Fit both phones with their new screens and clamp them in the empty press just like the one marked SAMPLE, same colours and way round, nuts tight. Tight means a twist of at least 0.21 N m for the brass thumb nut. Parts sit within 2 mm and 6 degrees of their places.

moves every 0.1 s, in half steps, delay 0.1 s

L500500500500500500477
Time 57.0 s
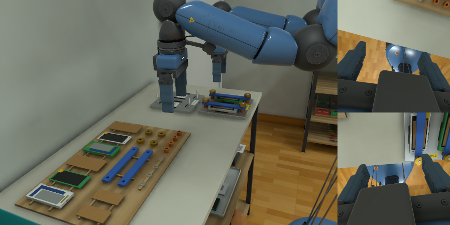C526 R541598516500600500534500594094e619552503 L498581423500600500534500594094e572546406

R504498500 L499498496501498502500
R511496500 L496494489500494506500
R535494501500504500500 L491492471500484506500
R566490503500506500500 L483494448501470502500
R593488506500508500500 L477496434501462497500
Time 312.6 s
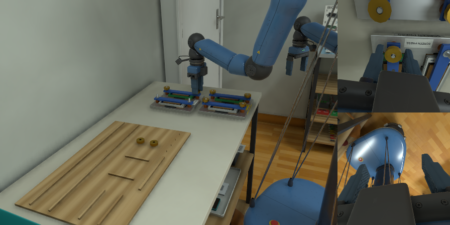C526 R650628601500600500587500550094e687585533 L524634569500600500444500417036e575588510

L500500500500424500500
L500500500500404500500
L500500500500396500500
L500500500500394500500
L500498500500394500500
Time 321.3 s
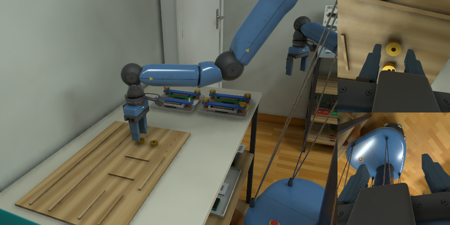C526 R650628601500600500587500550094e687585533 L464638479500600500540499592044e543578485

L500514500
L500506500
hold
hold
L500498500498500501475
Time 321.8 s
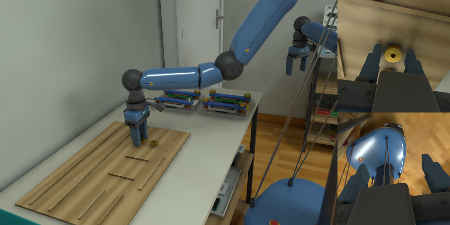C526 R650628601500600500587500550094e687585533 L464642479500600500540499592044e543577485

hold
hold
hold
hold
hold
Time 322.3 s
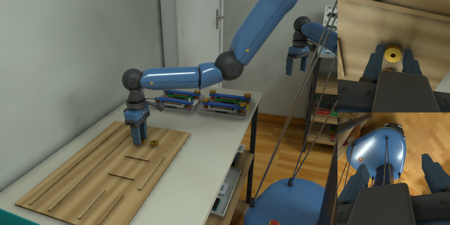C526 R650628601500600500587500550094e687585533 L464642479500600500540500592030e543578485

hold
hold
L500482500
L501460502500498500500
L502432510500490500500
L504414526502478499500
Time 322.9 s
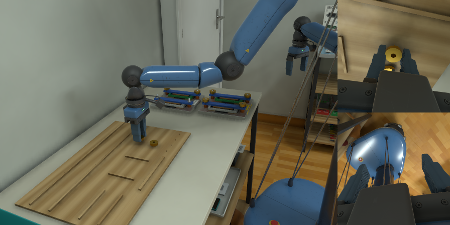C526 R649628601500600500587500550094e687585533 L464638479500600500539500592029e544578485

L508432553502452499500
L512466577500428500500
L515490595500414500500
L513498602502408499500
L514500604502406499500
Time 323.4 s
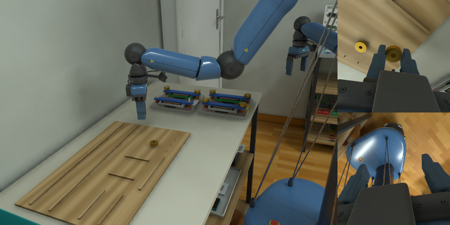C526 R650628601500600500587500550094e687585533 L467624495500600499489500599029e545579491

L516500604502404499500
L516498604502404499500
L514498604501404502500
L514498604501404502500
L515500602502404499500
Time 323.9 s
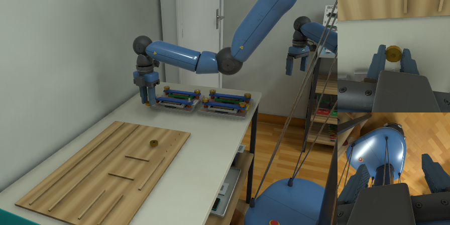C526 R650628601500600500587500550094e687585533 L471624524500600500415500552029e546578502

L516500604502402499500
L514498604500402500500
L515498602501404502500
L515498591503414501500
L512498573502432499500
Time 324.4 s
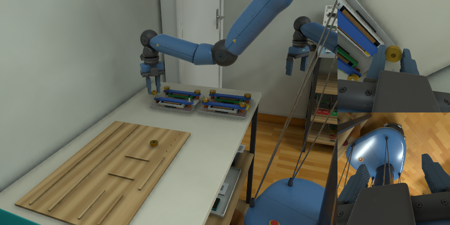C526 R650628601500600500587500550094e687585533 L475624553500600499407500465029e545574515

L507498545500458500500
L502500521500478500500
L500500506
hold
hold
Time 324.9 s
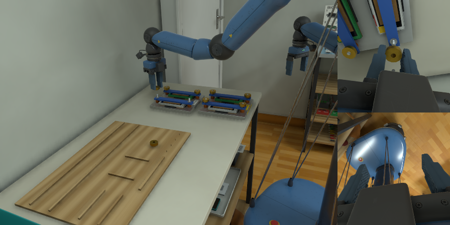C526 R650628601500600500587500550094e687585533 L477624564500600500425500433029e544570521

hold
hold
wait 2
L500512500
L502524499
L502524499
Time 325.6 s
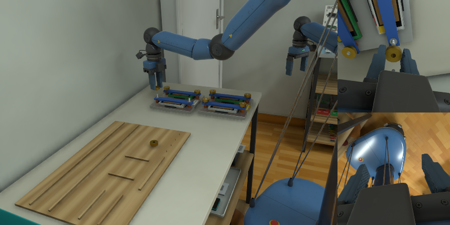C526 R650628601500600500587500550094e687585533 L477625564500600500425500434029e544570521

L500520500501498502500
L500514500
L500512500
L500510500
L500510500
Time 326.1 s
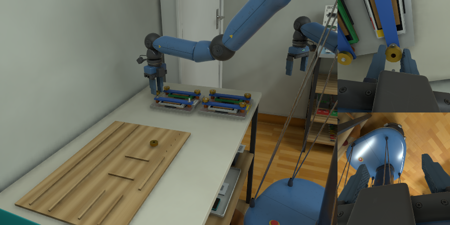C526 R650628601500600500587500550094e687585533 L477631564500600500426500433029e544571521

L500510500
L502508499
hold
hold
L500500500500528500500
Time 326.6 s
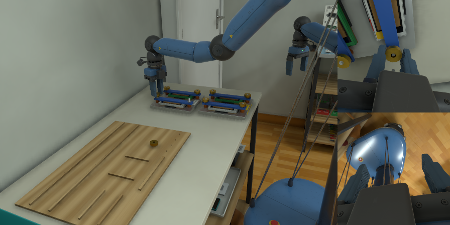C526 R650628601500600500587500550094e687585533 L477633564500600500426500433029e544571521

L500500500500558500500
L500500500500584500500
L500500500500604500500
L500500500500614500500
L500500500500616500500
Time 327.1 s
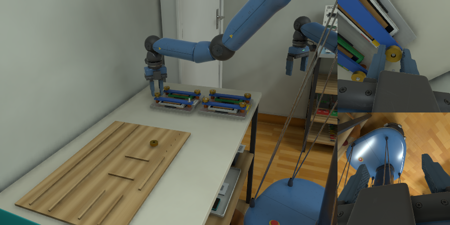C526 R650628601500600500587500550094e687585533 L477633564500600500401500487029e544571521

L500502500498616501500
L500502500498616501500
L500502500500616500500
L500502500500616500500
L500502500500616500500
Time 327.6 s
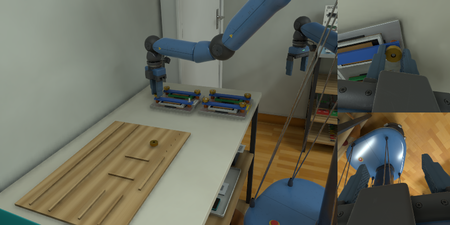C526 R650628601500600500587500550094e687585533 L477633564500600500443500582029e544571521

L500502500500616500500
L500502500500616500500
L500502500500616500500
L500502500500614500500
L500502500500616500500
